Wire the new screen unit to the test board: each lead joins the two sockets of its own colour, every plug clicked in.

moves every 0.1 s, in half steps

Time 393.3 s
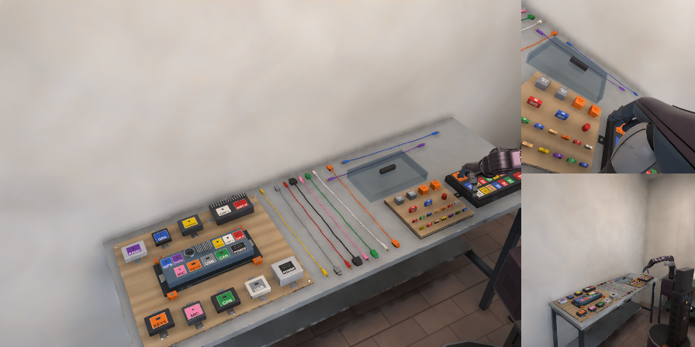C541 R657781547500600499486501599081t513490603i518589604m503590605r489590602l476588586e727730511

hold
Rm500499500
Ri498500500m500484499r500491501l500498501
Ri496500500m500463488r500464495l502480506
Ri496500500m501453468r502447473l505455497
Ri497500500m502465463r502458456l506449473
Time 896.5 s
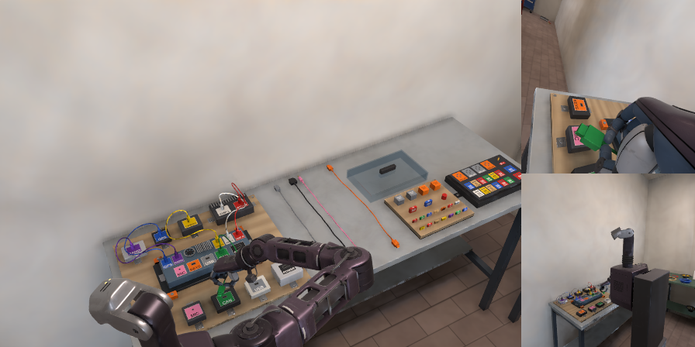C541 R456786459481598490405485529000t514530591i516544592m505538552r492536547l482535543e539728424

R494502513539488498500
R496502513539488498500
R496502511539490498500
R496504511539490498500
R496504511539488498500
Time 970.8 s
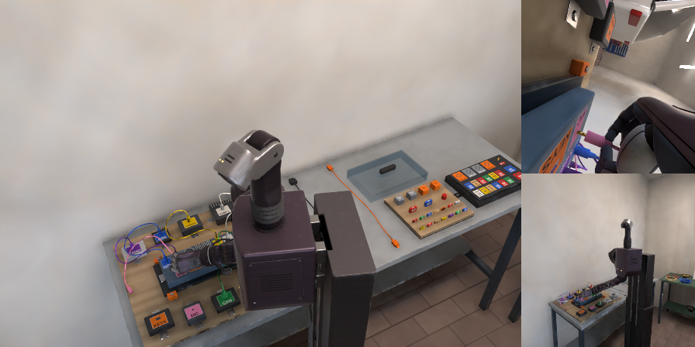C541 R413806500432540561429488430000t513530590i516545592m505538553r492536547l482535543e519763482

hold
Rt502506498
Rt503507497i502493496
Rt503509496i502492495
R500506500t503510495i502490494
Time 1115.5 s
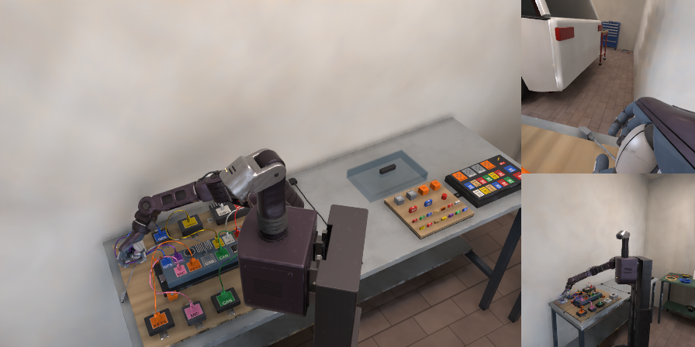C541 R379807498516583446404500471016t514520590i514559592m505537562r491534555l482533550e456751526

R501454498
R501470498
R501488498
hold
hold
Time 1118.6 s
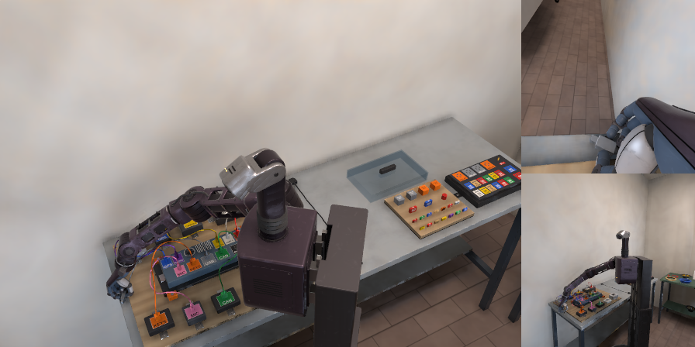C541 R370827481527589464406533509009t514524590i515554592m505536562r492534556l482533550e439750507

hold
Rt500505500i500495500
hold
Ri501495500
Rt500499500i500499499
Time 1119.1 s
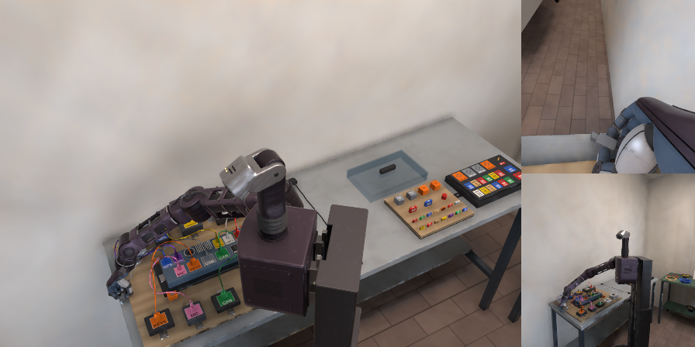C541 R370827481528589464406533509004t515527590i515551592m505536562r492534556l482533550e439750507

Rt500500499i500497498m500500499r500500499l500500499
Rm500500498r500500497l500500498
Rm500500497
Rt500501500l501500498
R500502500m500500498r500500498
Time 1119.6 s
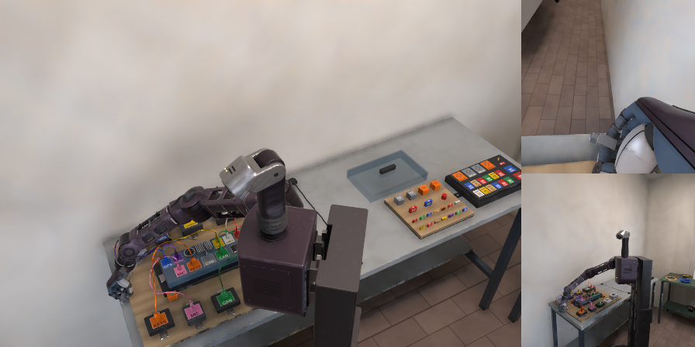C541 R370827481528589464406533509004t515527590i515550591m505536560r492534553l482533548e439750507

Rt500502500m500500498l500501498
Ri500497500r500501498
hold
hold
hold
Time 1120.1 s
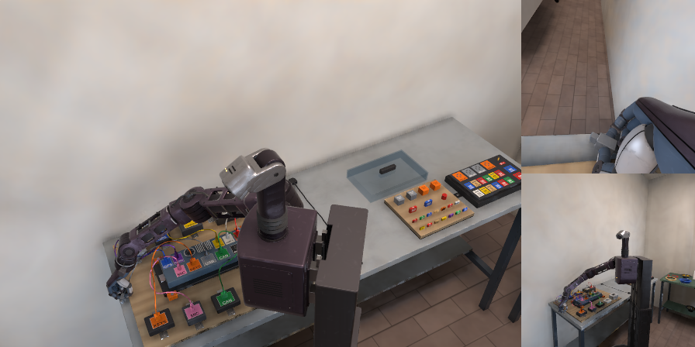C541 R370827481527589464406533509003t515527590i515549592m506536558r492535551l482534546e439750507

Rt500503499
Ri501497498m500501499l500500499
Rt501504499i501496498m500501498r500500499
hold
Rt500504499r500501498l500501499
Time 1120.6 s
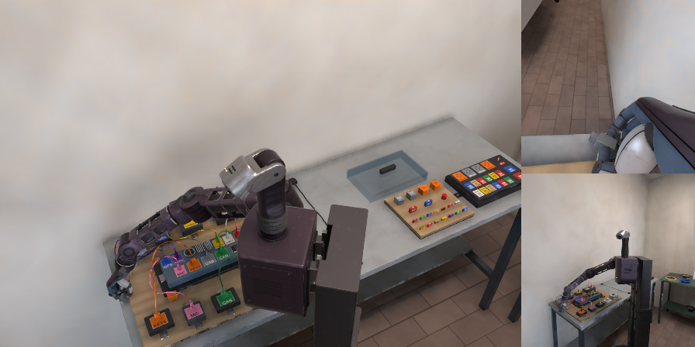C541 R370827481528589464406533509003t515528590i516549592m506537556r492535550l482534545e439750507

Rm500500499
hold
R501496498499500502500
R503488499
R504480499498498506500
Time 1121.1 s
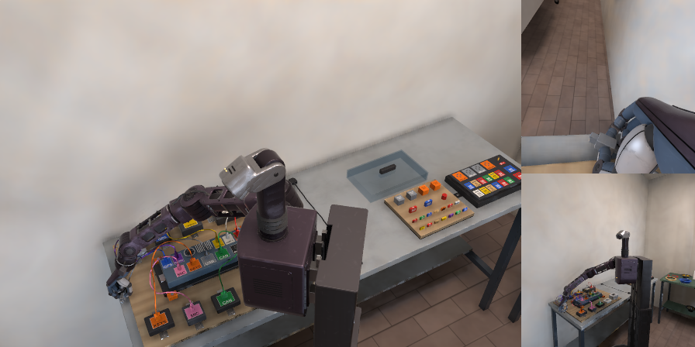C541 R371826481527589464406532509003t515528590i515549592m506537555r492536549l482535545e439750508

R508472501496496511500
R515474505494492519500
R523480507491490527500e539488561
R531490508492488531500
R535496507492488531500i501495498
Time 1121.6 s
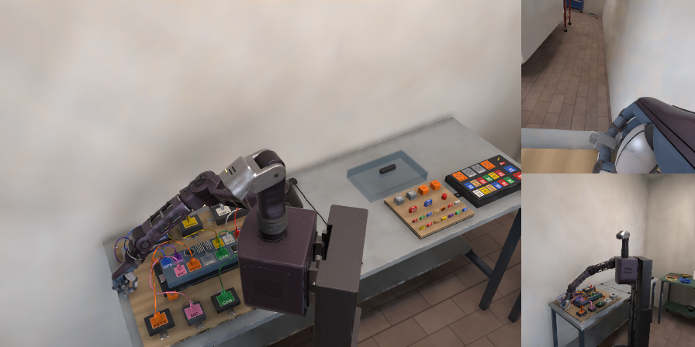C541 R375821483511591461401513501003t515528590i515549592m506537555r492536549l482535545e446747520

R534502507491490527500
R525506506494492519500
R516510503496494513500t501503499
R508514501
R504516499
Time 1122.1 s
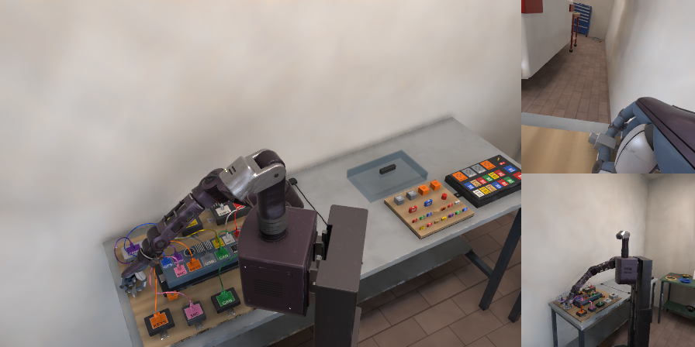C541 R379823484502591458400500495003t515528590i516548592m506537555r492536549l482535545e454750526

hold
hold
hold
Ri500497498
Rt500501500i500499500
Rt500499500i500501500
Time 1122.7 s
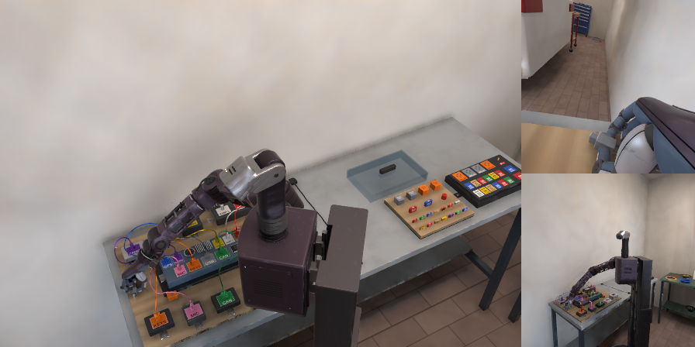C541 R379824484502591458400500495003t515528590i515549592m506537555r492536549l482535545e454750525

Rt500496500i500503500
Rt500495500i500505499
Rt499492500i499509499m500499503r500499502l500499502
Rt499496500i499507499m500500505r500498503
Rt499499500i499503499m500500505r500499502
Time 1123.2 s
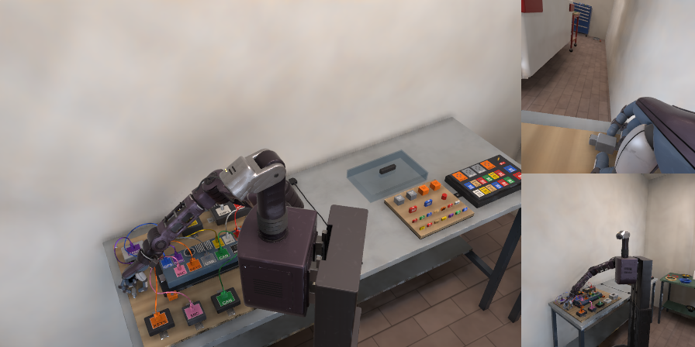C541 R379824484502591458400500495014t515520590i515558592m506537558r492535551l482534546e454750525

Ri499500500m500500504r500500502l500500501
Rr500500502l500500501
Rm500500502l500500501
Rr500500503l501499503
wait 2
R507500498
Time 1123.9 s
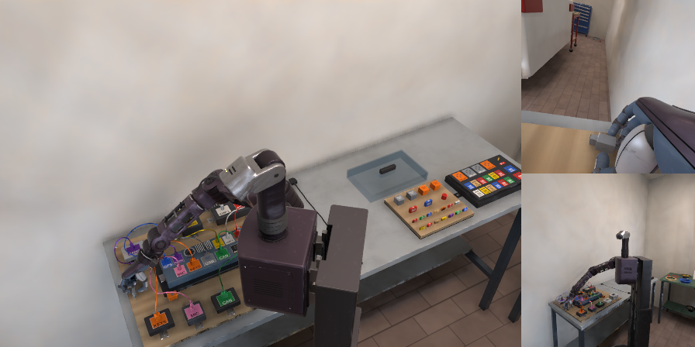C541 R379824484502591458400500495013t514521590i514558592m506537562r492534555l482533550e454750525

R513498498
R517494499
R517492499
R517492499
R516494501
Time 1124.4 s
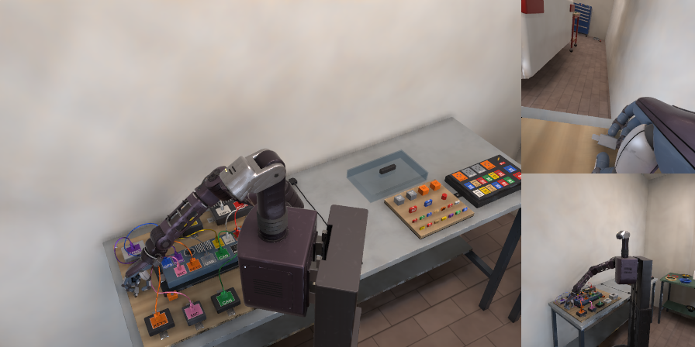C541 R383823484502591458400500495013t514521590i514558592m506537562r492534555l482533550e457749528

R513490506
R508484513
R501476523
R495472528e501468515
R495470530e502472513
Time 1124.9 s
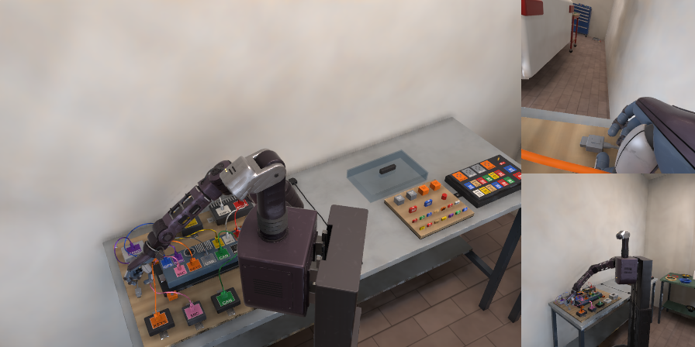C541 R384818488502591458400500495013t514521590i514558592m506537562r492534555l482533550e459746532

R493470527
R496480518
hold
hold
hold
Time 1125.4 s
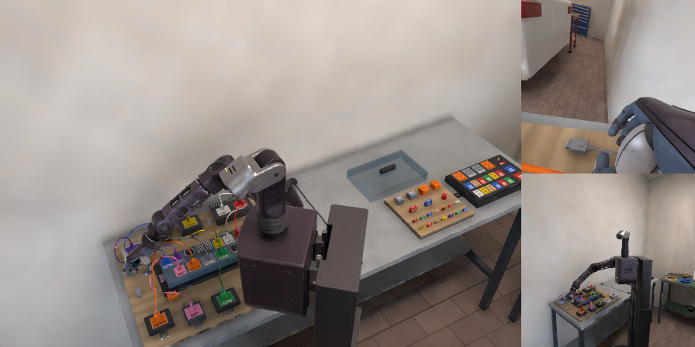C541 R383814492502591458400500495013t514521590i514558592m506537562r492534555l482533550e460743533

R497502497502494501500t500502500i500498500
R492500498506486500500t500503500i500496499m500500499
R488500498508480501500i500497500m499500500
R486500498510476501500t501504499i501496499m500500499
R488500498508478501500t500501500i500499500m500500501
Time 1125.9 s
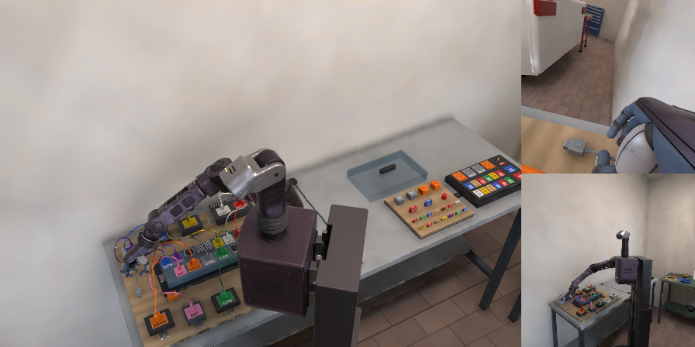C541 R381814492506592462401500483008t514524590i515554591m505537562r492534555l482533550e458744531

R492500498506482502500t500502499i500496498m500500499
R496500499504490501500t500499501i500501501m500500501
hold
Rm500500501
hold
hold
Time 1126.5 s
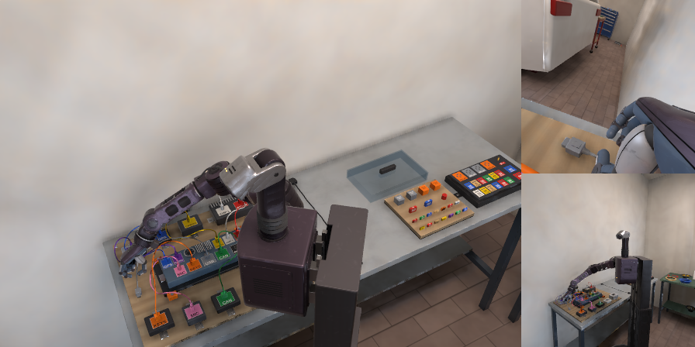C541 R380814492509594466403500475008t515525591i515554592m505537563r492534555l482533550e456746530

R501520490
R502538482
R503546478
R504540482
R504534487
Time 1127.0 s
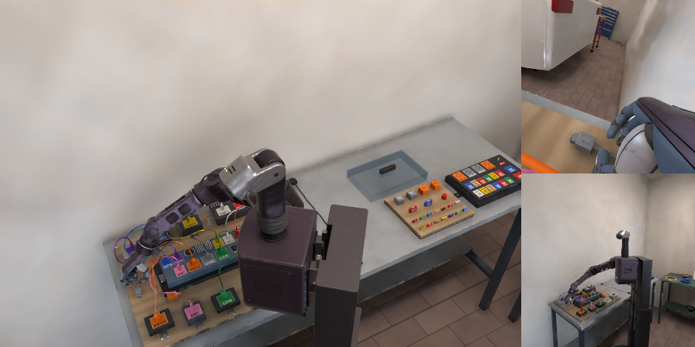C541 R381821489509594466403500475008t515525591i515554592m505537563r492534555l482533550e456750526

R503524490
R502514494
hold
hold
hold
Rt500505500i500495500
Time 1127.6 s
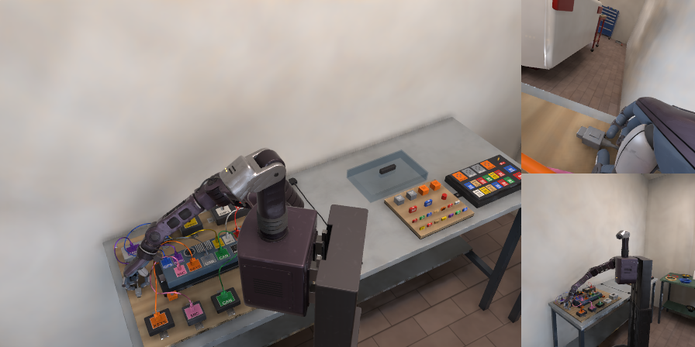C541 R381825488509594466403500475008t515525591i515554592m505537563r492534555l482533550e455752525

hold
Ri501494500
Ri501494500
Rt500499499i500497499
Rt501504497i501494496m500500498r500500499l500500499
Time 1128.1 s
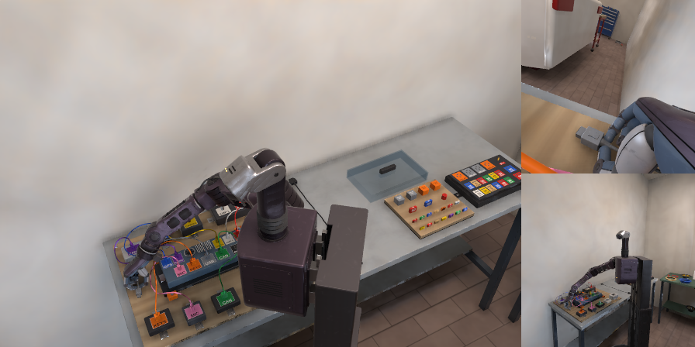C541 R381825488509594466403500475000t515529590i515547592m505537562r492534555l482533550e455752525

Rt501509495i502491494m500500497r500500497l500500498
Ri502491495l501500498
Rt501509496i501491495m500500497l501500498
Rr499500498l501500498
Rt502510496m500500497r499500498l500500498
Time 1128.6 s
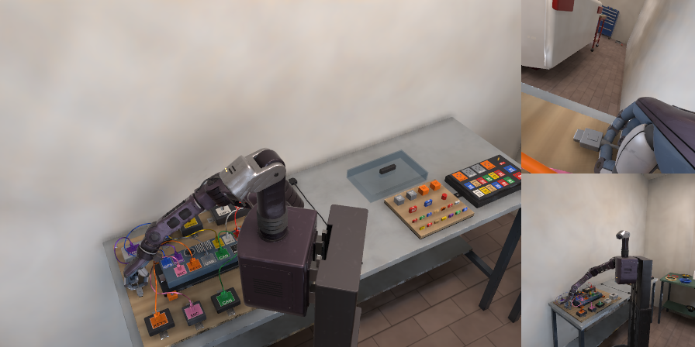C541 R381825488509594466403500475000t514530589i516544591m505537558r492534552l483533547e455752525

Ri501491495r500500498l500500498
Rt502510495i502490495m500500497r500500498l500500498
R501496498502500501500t502511495i502489494r500500498
R501474498t502511494m500500498r500501498l500501498e495472515
R501446498504500501500m500501498r500501498
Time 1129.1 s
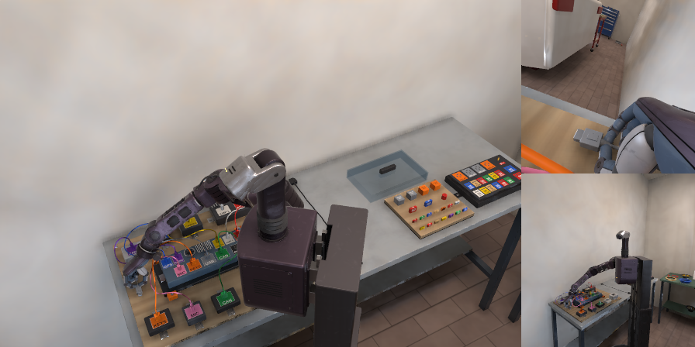C541 R381821488508594467403500475000t514531590i516544591m505537554r492535549l482533544e455751526

R509422499513498504500
R516408495522498509500
R523396493532496512500
R525394493536498514500
R522390497537498516500
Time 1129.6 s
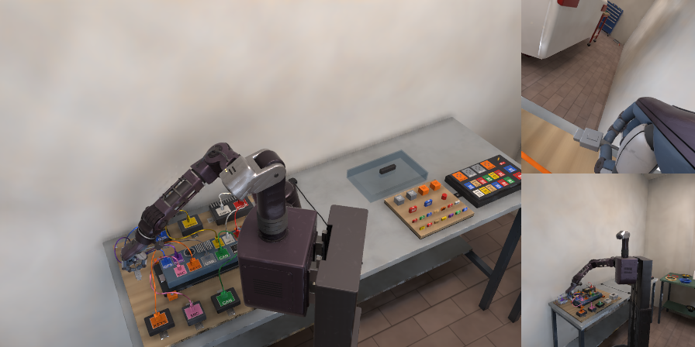C541 R385798488500599489404497473000t514531590i516544591m505538553r492535548l482534543e457732535

R524392497535498515500
R532396500532498512500
R539402504527498509500
R548410509517498506500
R555416513510498503500e545454525
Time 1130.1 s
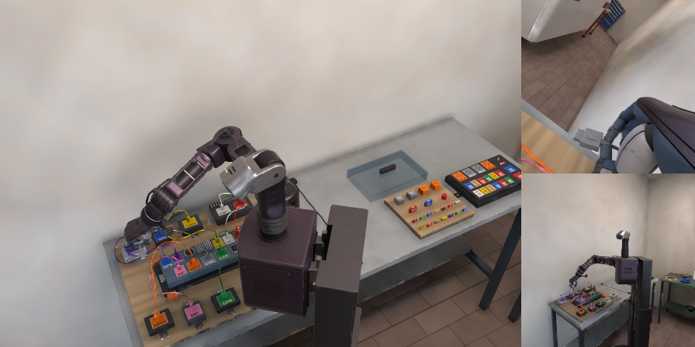C541 R394773490491599511405494471000t514531590i516544591m505538553r492535548l482534543e464721541

R560422517
R562426518503500499500
R558436517
R549446512
R529468507
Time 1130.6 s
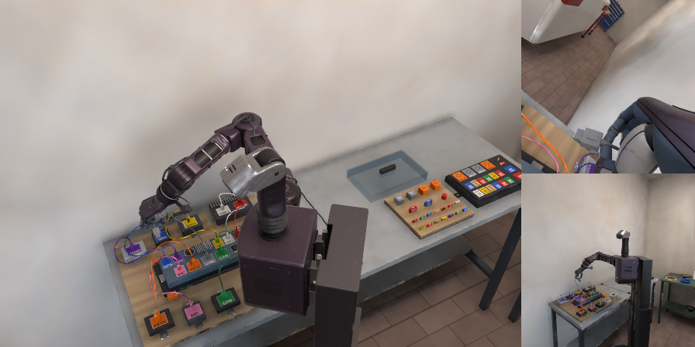C541 R407757495490599512405494471000t514531590i516544591m505538553r492535548l482534543e478713546

hold
R501500498
hold
hold
hold
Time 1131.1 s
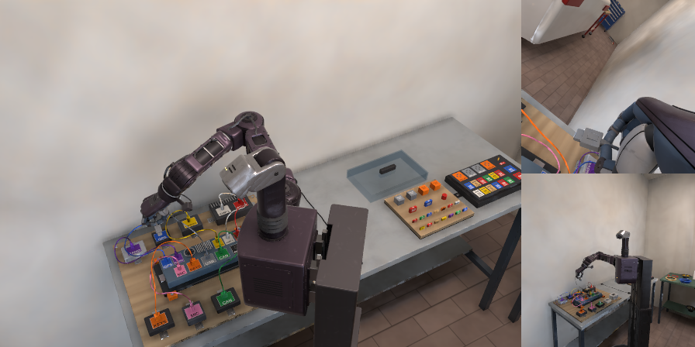C541 R408756495491599512405495471000t514531590i516544591m505538553r492535548l482534543e479712546

hold
B499505495
B497513485
B495522474
B493530465
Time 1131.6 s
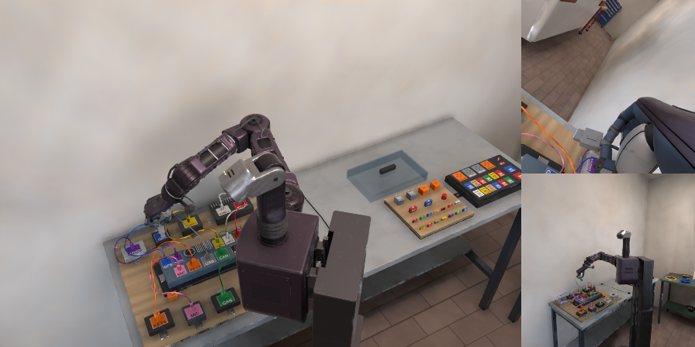C541 R411757493492599513403495476000t514531590i516544591m505538553r492535548l482534543e484712542

B492539456
B490547446
B489553439
B489558434
B489563428
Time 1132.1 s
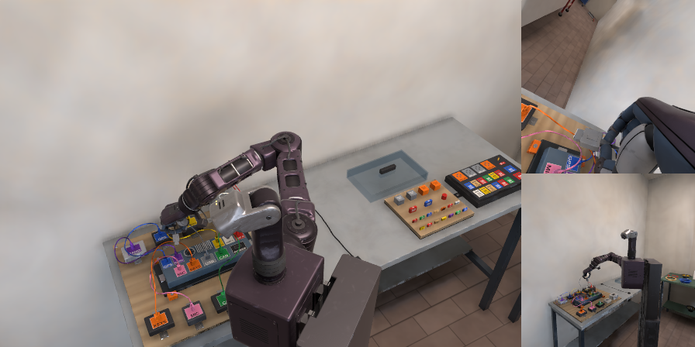C541 R423756486494599514400495495000t514531590i516544591m505538553r492535548l482534543e505712518

B488566424
B488567422
B488569421
R498500499 B488568422
B488565425
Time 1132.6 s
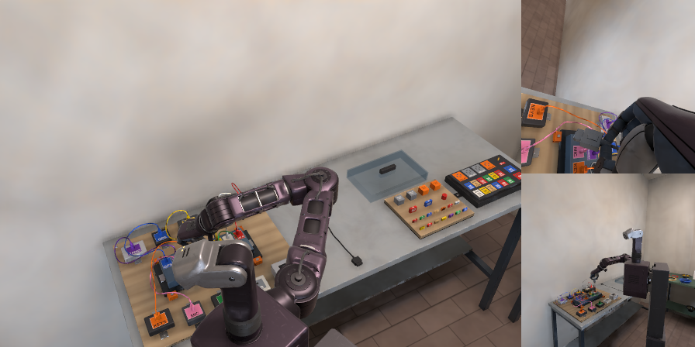C541 R438756469499599515404495527000t514531590i516544591m505538553r492535548l482534543e525712478

B489563428
B489560431
B490553439
B490546446
B492539455
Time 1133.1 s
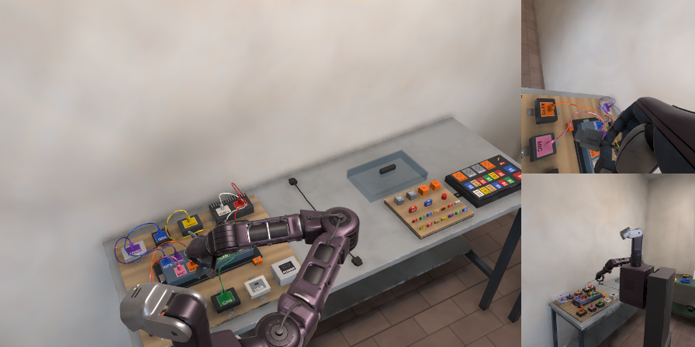C541 R446756454503599515413495548000t514531590i516544591m505538553r492535548l482534543e533712441

B493531464
B495523473
B496514484
hold
hold
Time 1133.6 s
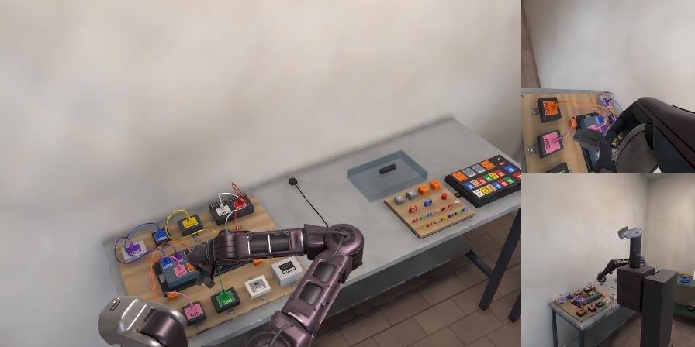C541 R447756449504599515416495554000t514531590i516544591m505538553r492535548l482534543e533712428

hold
hold
hold
R506510508509494499500
R519520521517486499500
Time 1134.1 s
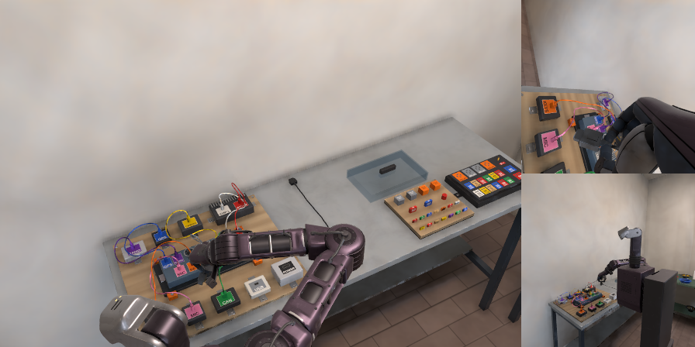C541 R448757451504598518415493552000t514531590i516544591m505538553r492535548l482534543e534712428

R528530532526480498500
R533536536530476497500
R534538538534472498500
R536538539534472498500
R535538541534474498500
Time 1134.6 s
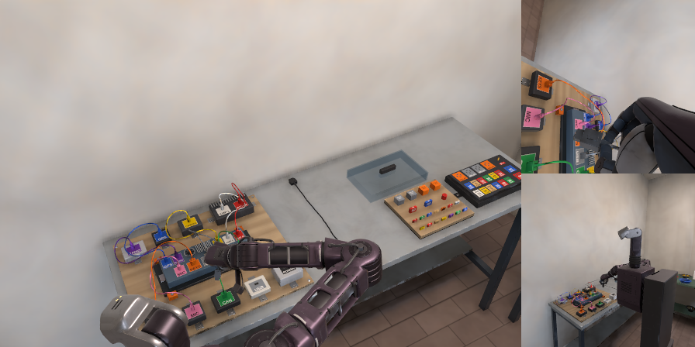C541 R457766461498590543406484529000t514531590i516544591m505538553r492535548l482534543e542718421

R533540540532474498500
R533540540532474498500
R535540541532474500500
R535540541534474500500
R535538541534474498500
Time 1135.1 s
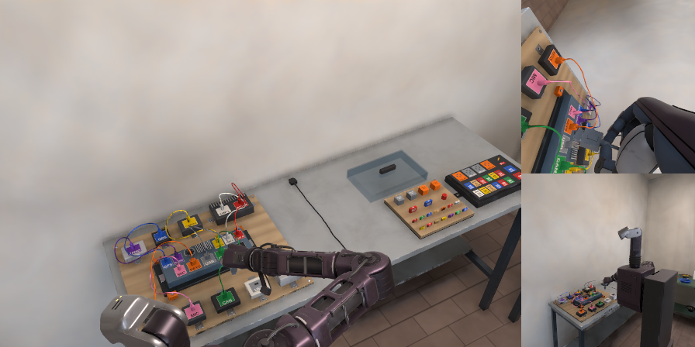C541 R465775472487575565402480503000t514531590i516544591m505538553r492535548l482534543e548722415

R534538538532474498500
R531538540530474497500
R533540540532474498500
R533542540532474498500
R535558536530476499500
